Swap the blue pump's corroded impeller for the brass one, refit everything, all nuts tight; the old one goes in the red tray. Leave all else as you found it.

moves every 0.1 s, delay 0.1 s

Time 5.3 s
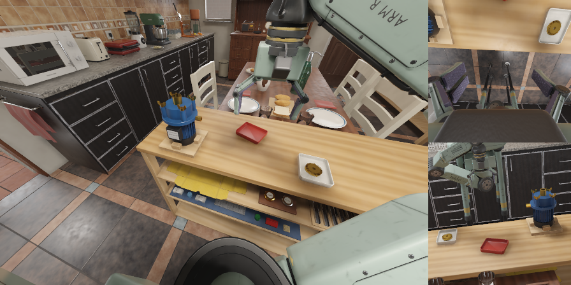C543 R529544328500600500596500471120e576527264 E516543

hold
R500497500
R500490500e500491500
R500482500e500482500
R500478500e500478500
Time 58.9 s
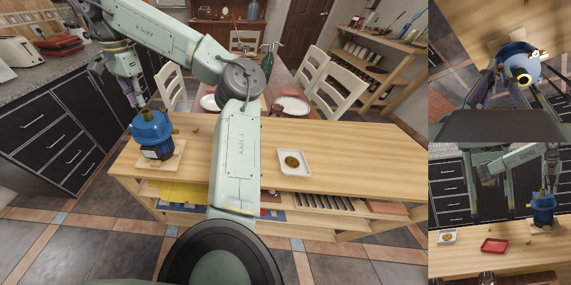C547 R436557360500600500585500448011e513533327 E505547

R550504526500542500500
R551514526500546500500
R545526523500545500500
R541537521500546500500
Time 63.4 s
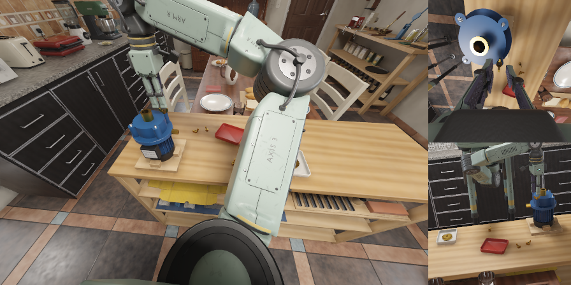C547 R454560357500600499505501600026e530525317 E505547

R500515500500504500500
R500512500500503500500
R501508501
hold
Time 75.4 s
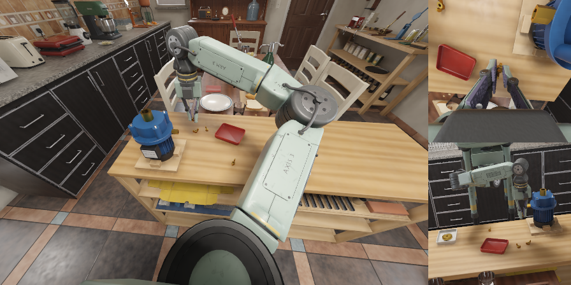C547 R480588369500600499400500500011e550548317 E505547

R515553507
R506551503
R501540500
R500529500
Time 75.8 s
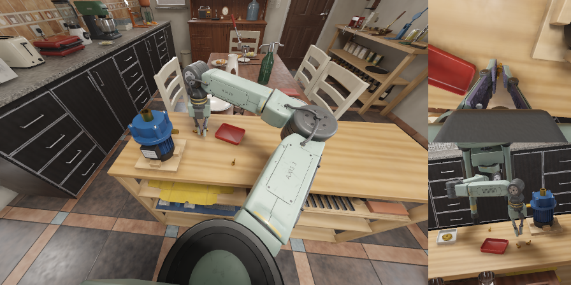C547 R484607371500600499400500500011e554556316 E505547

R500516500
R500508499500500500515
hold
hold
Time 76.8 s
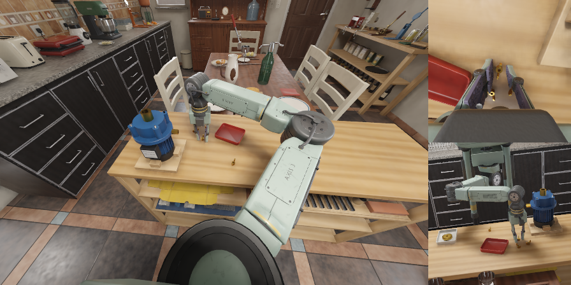C547 R484613371500600500400500500026e555560317 E505547

R500476500
R500466500
R499461500500500500503
R495457498500500500503
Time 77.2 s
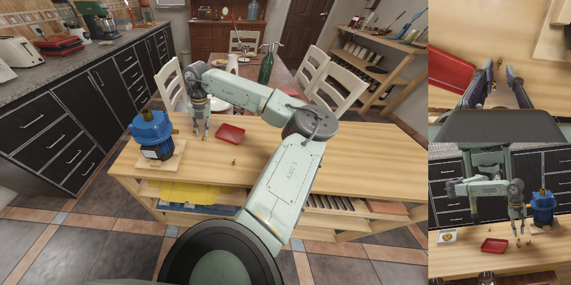C547 R484600371500600500400500500027e554553316 E505547

R490452495500500500506
R484449491e485477503
R479447488500500500505
R474446486
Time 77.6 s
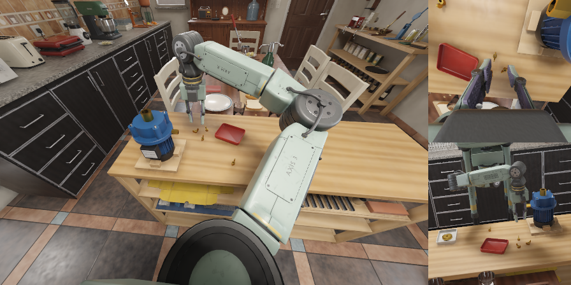C547 R478579367500600500400500500036e548543317 E505547

R472448484500500500506
R466452481
R461458478500500500506
R455468475
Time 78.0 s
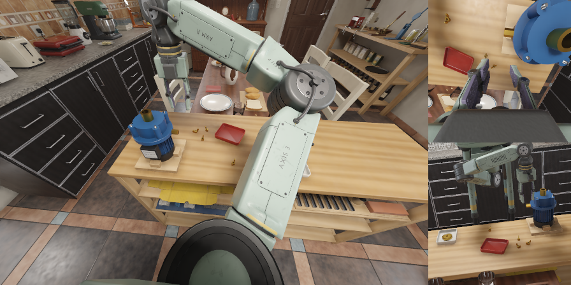C547 R464559359500600500400500500045e536531318 E505547

R452478474500500500505
R455489475
R462498478
R477508487
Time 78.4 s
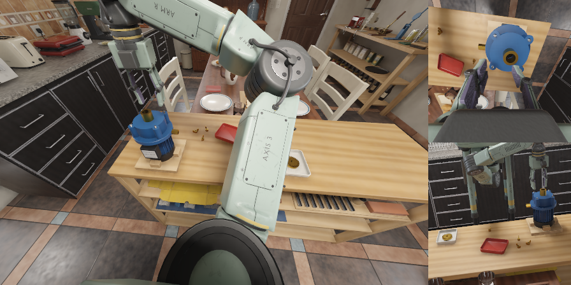C547 R445553349501600500400501500050e524525319 E505547

R489513494
R498510499
R500504500
hold
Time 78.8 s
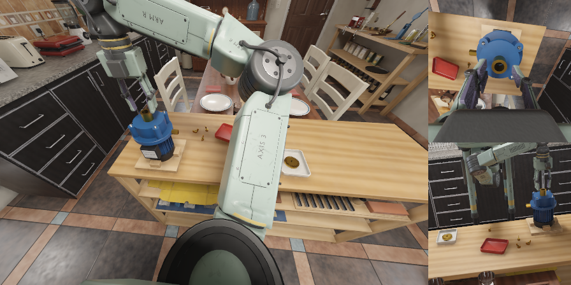C547 R442557348500600500400500500050e523525320 E505547

hold
R500507500
R500514500
R500517500
R500515500
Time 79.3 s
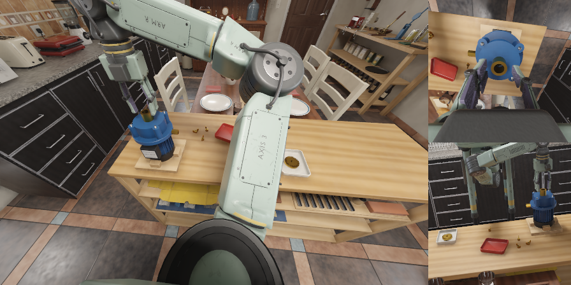C547 R442560348500600500400500500050e524527321 E505547

R500511500
R500507500
hold
hold
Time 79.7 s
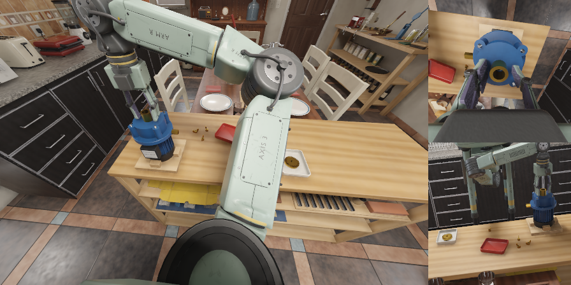C547 R442565348500600500400500500050e525529321 E505547

R500500500499500500460
R500500500499500500460
R500500500500500500460
R500500500500500500460
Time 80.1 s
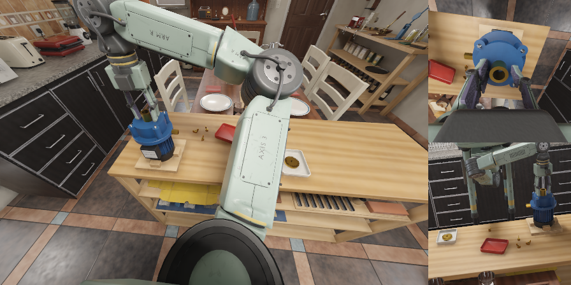C547 R442565348500600499400500500040e525529321 E505547

R500500500500500500464
hold
hold
hold
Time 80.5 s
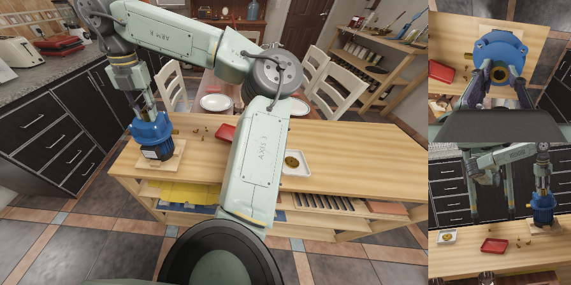C547 R442565348500600499400500500032e525529322 E505547

hold
hold
R500489500e497499500
R500478500
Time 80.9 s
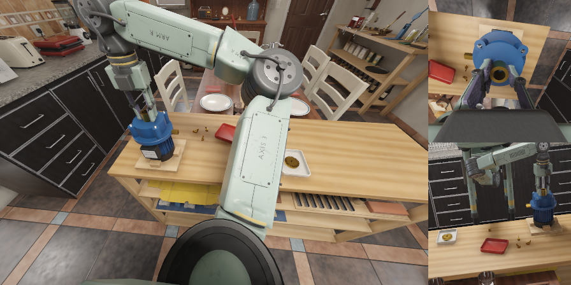C547 R442564348500600499400500500032e524529322 E505547

R500470500
R500468501
R500465504
R502467512
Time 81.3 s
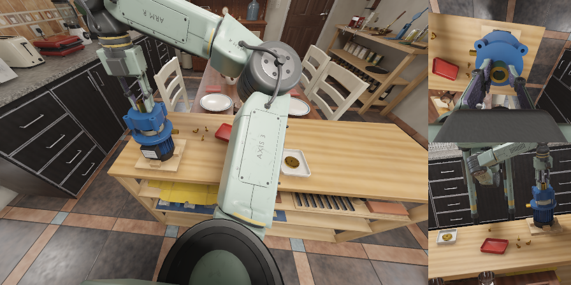C547 R443552348500600499400500500032e520524320 E505547

R504480532
R507496552
R508507562
R508512563
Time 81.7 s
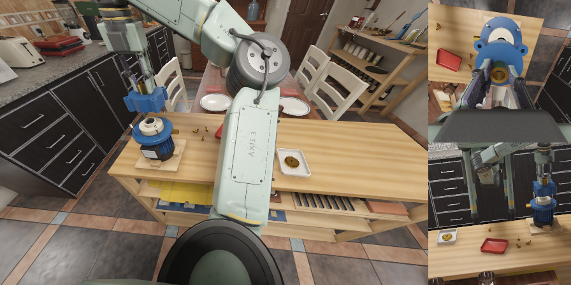C547 R445546364500600499400500500032e512525322 E505547

R507523558
R506536549
R505549537
R504557526
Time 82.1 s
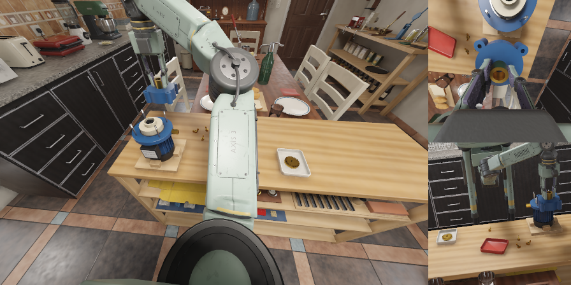C547 R447556385500600499400500500032e506531327 E505547

R503561518
R503563515
R501559509
R501554504
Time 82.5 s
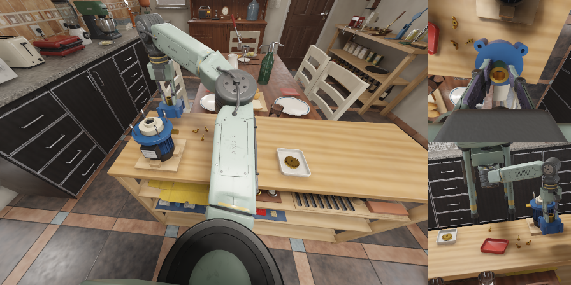C547 R449585394500600499400500500032e511546333 E505547

R500542500
R500529499
R500515499
R500508500500500500518
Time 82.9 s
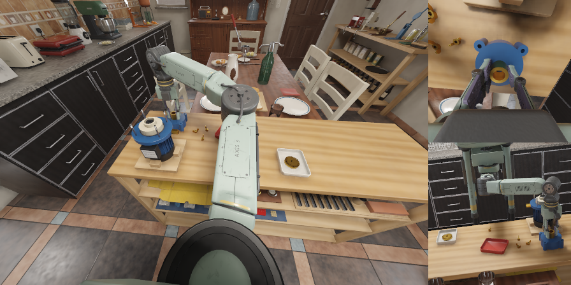C547 R449601395500600500400500500032e515552334 E505547

hold
hold
hold
hold
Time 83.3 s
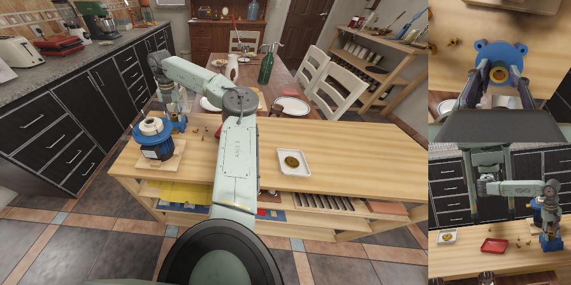C547 R449602395500600500400500500049e514553334 E505547

hold
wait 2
R500489500
R500478499
R500467498
